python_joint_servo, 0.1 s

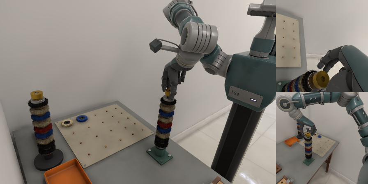R joints 133 17 -125 87 -51 114 -6, 476 -107 286, 0 1 -100, -54 -84 -1, 44, tips 15 17 124, 24 76 126, 6 76 125, -10 40 65, -22 39 60. Torso joints 589. Base. Camera 922 235 535, -60 -68 -43, -77 64 8
arm.servo_j([2.317, 0.298, -2.176, 1.512, -0.886, 1.991, -0.101])
arm.gripper.move(0.044)
arm.move_thumb(0.015, 0.017, 0.124)
arm.move_index(0.024, 0.076, 0.126)
arm.move_middle(0.006, 0.076, 0.125)
arm.move_ring(-0.010, 0.040, 0.065)
arm.move_little(-0.022, 0.039, 0.060)
torso.move(0.589)
base.move(0.000, 0.000, 0.000)

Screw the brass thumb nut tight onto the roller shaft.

arm.servo_j([2.387, 0.320, -2.161, 1.683, -1.077, 1.884, -0.432])
arm.move_thumb(0.015, 0.016, 0.124)
arm.move_ring(-0.010, 0.040, 0.066)
arm.move_little(-0.021, 0.039, 0.059)
torso.move(0.590)
